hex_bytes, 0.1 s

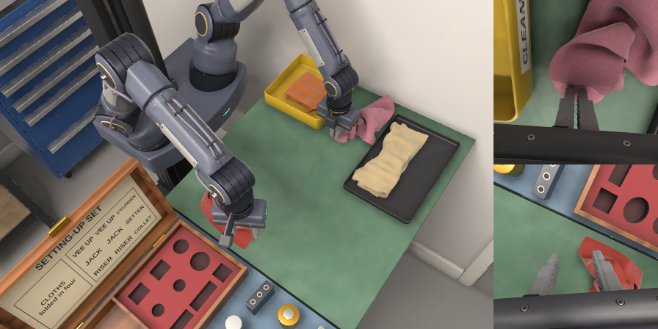R -102 929 435, 0 100 0, -99 0 15, 42. L 155 1075 808, 1 100 0, 78 0 -62, 4. Camera 1091, -9 83 55, 99 10 0

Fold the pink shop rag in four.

8008008008008008009E57FF7FE7C98167FF801FFF
